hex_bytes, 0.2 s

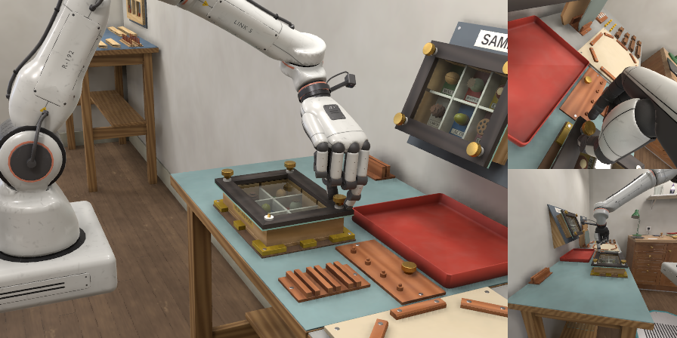R 177 460 1159, -1 100 -4, 46 -3 -89, 17, tips 21 39 177, 21 94 178, 9 62 105, -14 57 94, -30 56 84. Base. Camera 555, 0 33 94, 100 -1 0

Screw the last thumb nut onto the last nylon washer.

7F88007D98087FC460DF8800800800800800800800800800800800800800800800800800800
